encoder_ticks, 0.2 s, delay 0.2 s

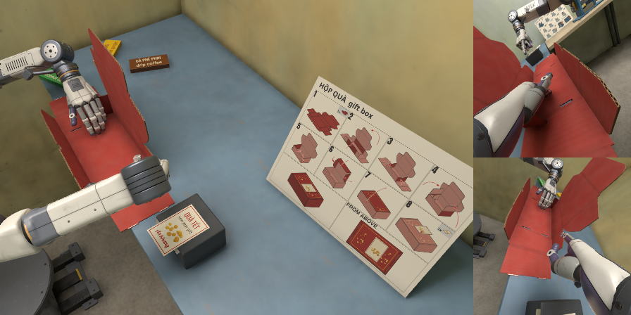R joints 51 31 -11 55 69 -101 -77, 623 -348 885, 0 4 -100, 22 97 4, 0, tips 38 83 86, 27 144 97, 5 40 64, -9 38 59, -17 29 67. L joints 30 15 -22 83 69 -80 -57, 547 51 802, 1 -25 -97, -16 95 -25, 0, tips 56 -104 74, 21 -106 124, 4 -107 126, -12 -107 122, -28 -90 109. Torso joints 669. Camera 572 -894 1604, 30 58 -76, 89 -46 -1
2631,2403,1927,2679,2833,899,1170,0,38,83,86,27,144,97,5,40,64,-9,38,59,-17,29,67,2386,2213,1796,2998,2828,1139,1400,0,56,-104,74,21,-106,124,4,-107,126,-12,-107,122,-28,-90,109,669

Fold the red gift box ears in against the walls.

2750,2344,1883,2406,2768,1015,1073,0,38,83,86,27,144,97,5,40,64,-9,38,59,-18,31,62,2394,2209,1790,2972,2825,1132,1403,0,55,-104,75,21,-106,125,4,-102,127,-13,-108,122,-28,-90,109,668
